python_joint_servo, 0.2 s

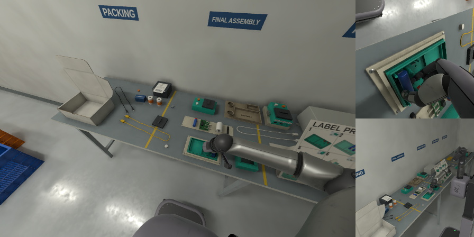R joints 90 46 69 119 -119 -57 -21, 443 -75 26, 42 -43 -80, -2 87 -48, 10, tips 12 22 104, 13 51 105, 6 38 53, -9 36 47. Torso joints 753. Base. Camera 124 21 621, 61 19 -77, 30 -95 0
arm.servo_j([1.577, 0.794, 1.196, 2.081, -2.079, -1.003, -0.366])
arm.gripper.move(0.010)
arm.move_thumb(0.012, 0.022, 0.104)
arm.move_index(0.013, 0.051, 0.105)
arm.move_middle(0.006, 0.038, 0.053)
arm.move_ring(-0.009, 0.036, 0.047)
torso.move(0.753)
base.move(0.000, 0.000, 0.000)

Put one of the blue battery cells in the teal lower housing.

arm.servo_j([1.582, 0.795, 1.198, 2.083, -2.072, -1.007, -0.369])
arm.gripper.move(0.012)
arm.move_thumb(0.013, 0.021, 0.104)
arm.move_index(0.012, 0.054, 0.105)
arm.move_middle(0.005, 0.038, 0.053)
